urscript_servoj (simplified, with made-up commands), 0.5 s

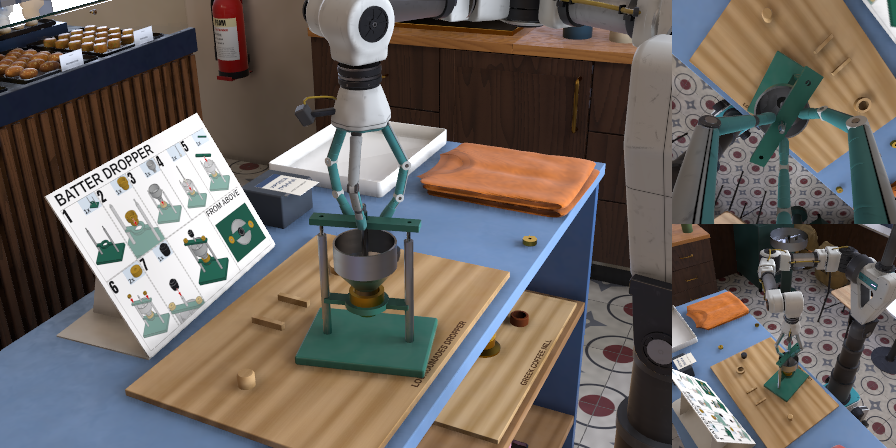R joints 91 24 -88 97 -89 93 -42, 460 20 233, 0 0 -100, 42 -91 0, 39, tips 0 -19 197, 25 15 200, -25 15 200. Torso joints 473. Base. Camera -232 905 765, 58 -69 -43, -78 -63 -5
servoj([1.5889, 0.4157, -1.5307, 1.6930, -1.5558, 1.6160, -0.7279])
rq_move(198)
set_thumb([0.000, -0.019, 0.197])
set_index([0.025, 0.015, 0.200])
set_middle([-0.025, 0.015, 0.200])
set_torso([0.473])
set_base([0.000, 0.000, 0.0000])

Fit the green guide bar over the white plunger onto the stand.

servoj([1.5592, 0.4183, -1.5483, 1.6981, -1.5876, 1.5881, -0.7265])
rq_move(220)
set_thumb([0.000, -0.010, 0.194])
set_index([0.024, 0.007, 0.199])
set_middle([-0.024, 0.007, 0.199])
set_base([0.000, 0.000, 0.0003])
